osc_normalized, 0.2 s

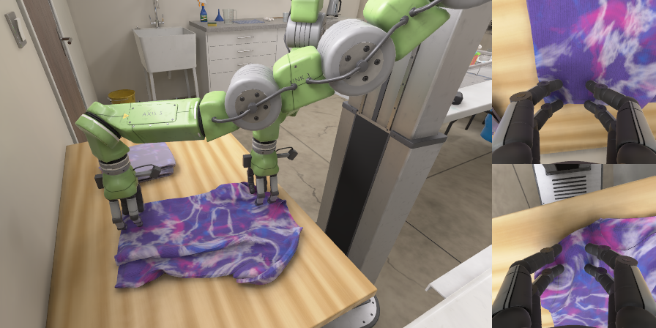R 262 3 24, 0 1 -100, 7 100 1, 34, tips 19 -25 147, 18 25 147, -18 25 146, -18 -25 146. L 602 -21 24, 0 0 -100, 7 100 0, 34, tips 18 25 146, 18 -25 146, -18 -25 147, -18 25 146. Base. Camera 493 528 518, -27 -78 -57, -95 32 1

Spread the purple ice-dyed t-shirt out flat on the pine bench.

[0.006, -0.003, -0.026, 0.000, 0.000, 0.000, 0.46, 0.000, 0.000, 0.000, 0.000, 0.000, 0.000, 0.000, 0.000, 0.000, 0.000, 0.000, 0.000, -0.002, 0.001, -0.030, 0.000, 0.000, 0.000, 0.47, 0.000, 0.000, 0.000, 0.000, 0.000, 0.000, 0.000, 0.000, 0.000, 0.000, 0.000, 0.000, 0.000, 0.000, 0.000]
